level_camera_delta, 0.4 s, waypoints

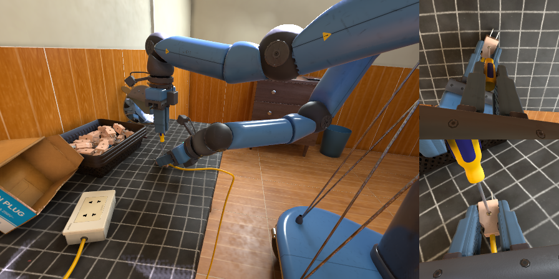R -123 339 584, -72 57 38, 46 -1 89, 25. L -130 230 588, 0 100 0, 26 0 96, 15. Camera 879, 3 40 91, 100 -7 0

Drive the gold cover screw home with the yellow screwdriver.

R500501501500500500475 L500496500500497500485
